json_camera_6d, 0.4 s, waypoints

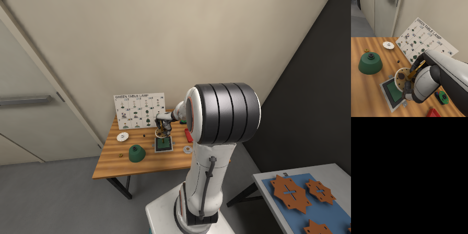R -94 101 829, -15 78 61, -66 -54 52, 21, tips 24 37 155, 24 96 156, 9 62 105, -14 57 93, -30 56 84. Camera 797, 0 -73 -68
{"arm": {"position": [-0.094, 0.101, 0.829], "rotation": [-0.733, 0.329, -0.595, -0.664, -0.537, 0.520], "gripper": 0.021, "thumb": [0.024, 0.037, 0.155], "index": [0.024, 0.096, 0.156], "middle": [0.009, 0.062, 0.105], "ring": [-0.014, 0.057, 0.093], "little": [-0.030, 0.056, 0.084]}}

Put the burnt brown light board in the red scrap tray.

{"arm": {"position": [-0.093, 0.107, 0.834], "rotation": [-0.734, 0.331, -0.593, -0.663, -0.539, 0.520], "gripper": 0.016, "thumb": [0.024, 0.044, 0.155], "index": [0.024, 0.091, 0.156], "middle": [0.009, 0.062, 0.106], "ring": [-0.014, 0.057, 0.094], "little": [-0.029, 0.056, 0.084]}}
